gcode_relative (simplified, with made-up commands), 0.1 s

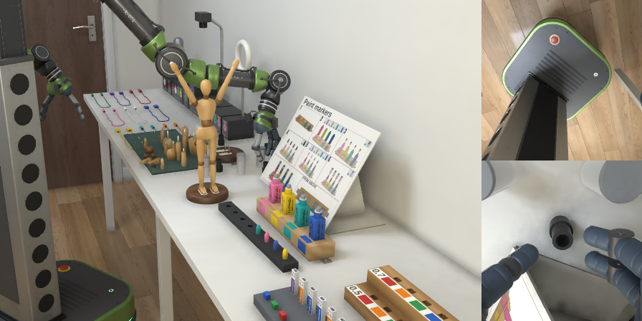R 411 -638 67, 7 0 -100, 100 -5 7, 37, tips 0 -28 145, 12 26 147, -12 26 147. L 236 159 102, 0 0 -100, 57 -82 0, 126, tips 0 75 145, 12 -74 147, -12 -74 147. Base. Camera -1109 -1604 697, 77 54 -34, 58 -82 1

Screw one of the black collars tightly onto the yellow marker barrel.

T1 G91 G1 X-0.6 Y-0.2 Z-2.8 A0.0 B0.0 C0.0 S36.4
